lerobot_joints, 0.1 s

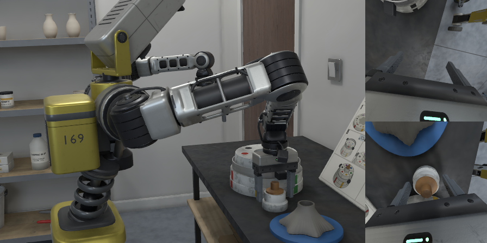R joints 108 23 -126 97 -75 60 -19, 444 -101 36, 0 0 -100, -100 10 0, 80. L joints 115 64 -105 105 105 -92 -59, 418 298 180, 0 -6 -100, -99 16 -1, 110. Torso joints 422. Base. Camera -132 -1025 464, 32 93 -20, 94 -33 -4
{"right_j1.pos": 108.3, "right_j2.pos": 22.6, "right_j3.pos": -126.1, "right_j4.pos": 97.4, "right_j5.pos": -74.9, "right_j6.pos": 60.4, "right_j7.pos": -19.1, "right_grip.pos": 72, "left_j1.pos": 115.1, "left_j2.pos": 64.0, "left_j3.pos": -105.4, "left_j4.pos": 105.4, "left_j5.pos": 104.8, "left_j6.pos": -91.9, "left_j7.pos": -59.0, "left_grip.pos": 100, "t1.pos": 421.8, "forward.pos": 0.0, "left.pos": 0.0, "turn_left.pos": 0.0}

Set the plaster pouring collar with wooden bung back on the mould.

{"right_j1.pos": 108.3, "right_j2.pos": 22.6, "right_j3.pos": -126.1, "right_j4.pos": 97.4, "right_j5.pos": -74.9, "right_j6.pos": 60.4, "right_j7.pos": -19.1, "right_grip.pos": 40, "left_j1.pos": 115.1, "left_j2.pos": 64.0, "left_j3.pos": -105.4, "left_j4.pos": 105.4, "left_j5.pos": 104.8, "left_j6.pos": -91.9, "left_j7.pos": -59.0, "left_grip.pos": 100, "t1.pos": 421.8, "forward.pos": -0.3, "left.pos": -0.1, "turn_left.pos": 0.0}
